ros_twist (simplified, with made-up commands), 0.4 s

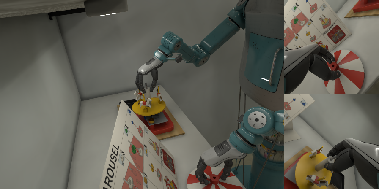R 579 -74 994, 14 2 -99, 98 12 14, 17, tips 15 29 124, 24 61 126, 7 62 126. L 436 291 843, 0 0 -100, -100 5 0, 38, tips 15 -20 125, 24 -73 125, 7 -73 125. Base. Camera 624 678 1338, -3 -90 -44, -99 9 -13

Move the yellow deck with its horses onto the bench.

right_twist: {linear: {x: 0.000, y: 0.000, z: 0.198}, angular: {x: 0.00, y: 0.00, z: 0.00}}
right_gripper: {position: 0.003}
right_thumb: {thumb_x: 0.000, thumb_y: 0.000, thumb_z: 0.000}
right_index: {index_x: 0.000, index_y: 0.000, index_z: 0.000}
right_middle: {middle_x: 0.000, middle_y: 0.000, middle_z: 0.000}
left_twist: {linear: {x: 0.000, y: 0.000, z: 0.000}, angular: {x: 0.00, y: 0.00, z: 0.00}}
left_gripper: {position: 0.038}
left_thumb: {thumb_x: 0.000, thumb_y: 0.000, thumb_z: 0.000}
left_index: {index_x: 0.000, index_y: 0.000, index_z: 0.000}
left_middle: {middle_x: 0.000, middle_y: 0.000, middle_z: 0.000}
cmd_vel: {linear: {x: 0.000, y: 0.000}, angular: {z: 0.000}}
